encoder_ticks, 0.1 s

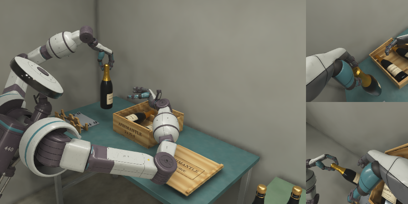R joints 103 37 -57 89 141 -42 26, 794 45 278, -50 86 0, 86 50 0, 108, tips 21 -6 153, 30 122 155, 6 122 154. L joints 152 56 -83 98 86 -85 37, 774 282 396, 1 -1 -100, -99 11 -1, 21, tips 21 -36 153, 31 -83 155, 6 -72 153. Torso joints 275. Base. Camera -406 -1176 930, 69 61 -38, 67 -74 4
3216,2469,1401,3066,3650,1568,2338,108,21,-6,153,30,122,155,6,122,154,3781,2681,1105,3163,3029,1075,2469,21,21,-36,153,31,-83,155,6,-72,153,275,0,0,2048

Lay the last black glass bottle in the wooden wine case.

3216,2470,1397,3077,3646,1579,2344,108,21,-6,153,30,123,155,6,122,154,3788,2655,1147,3204,3007,995,2584,7,24,-60,145,30,-64,149,6,-69,151,275,0,0,2048
